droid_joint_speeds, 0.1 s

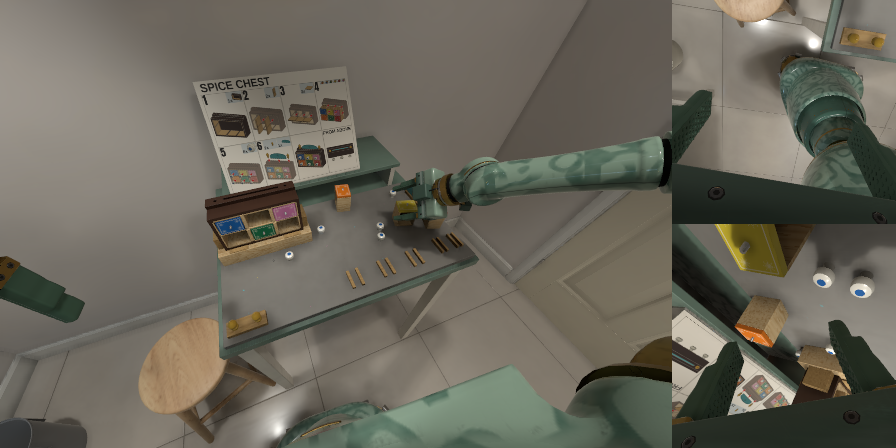R joints 125 67 -145 112 76 -15 -27, 532 -303 938, 59 41 -69, -80 23 -55, 70. L joints 146 70 -109 137 160 -119 107, 307 275 1125, 0 0 -100, 0 -100 0, 110. Torso joints 314. Base. Head -16 48. Camera 151 -21 1348, 64 -18 -74, -27 -96 0

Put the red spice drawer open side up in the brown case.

[-0.29, 0.26, 0.49, -0.36, 1.84, -0.66, -1.57, 0.37, 0.00, 0.01, 0.00, 0.02, 0.00, 0.00, 0.01, 0.00, 0.004, 0.000, 0.000, 0.00, 0.00, 0.00]
